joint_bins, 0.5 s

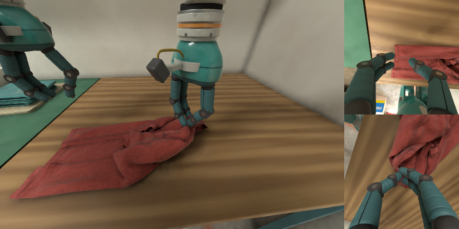R joints 89 27 -77 96 83 -85 30, 392 34 92, 0 0 -100, 54 84 0, 0, tips 0 -7 146, 12 2 147, -12 4 148. L joints 72 91 -70 122 -87 77 -19, 363 341 132, -1 0 -100, 39 -92 0, 30, tips 0 24 145, 12 -23 147, -12 -23 146. Torso joints 483. Base. Head 14 37. Camera 192 21 252, 77 20 -61, 25 -97 0

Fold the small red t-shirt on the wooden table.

121 149 125 158 125 132 75 0 128 128 128 128 128 128 128 128 128 128 128 128 128 128 128 128 61 128 128 128 128 128 128 128 128 128 128 128 128 128 128 128
